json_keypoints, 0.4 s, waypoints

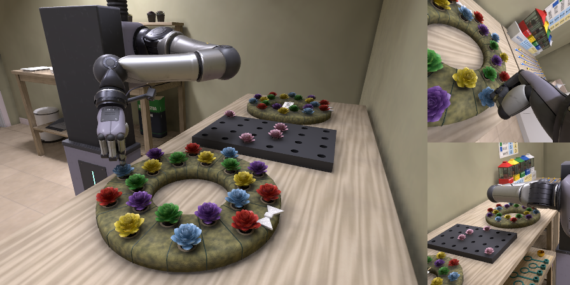R -339 -321 928, -2 -1 -100, -81 -59 2, 0, tips 18 37 68, 15 37 104, 5 36 63, -8 33 55. Base. Camera -698 -695 1177, 84 38 -39, 41 -91 1
{"arm": {"points": [-337.0, -319.8, 1047.7, -331.4, -315.3, 927.5, -347.5, -327.1, 928.0], "thumb": [17.8, 36.7, 67.5], "index": [15.0, 37.0, 103.5], "middle": [5.2, 36.3, 62.6], "ring": [-8.3, 33.5, 55.4]}, "base": [0.0, 0.0, 0.000]}

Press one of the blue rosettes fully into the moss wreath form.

{"arm": {"points": [-325.3, -334.4, 1058.2, -317.5, -327.8, 938.2, -332.7, -340.8, 938.2], "thumb": [18.5, 36.9, 68.0], "index": [13.7, 44.5, 105.7], "middle": [5.1, 36.0, 62.7], "ring": [-8.5, 33.6, 55.6]}, "base": [0.1, 0.1, 0.000]}
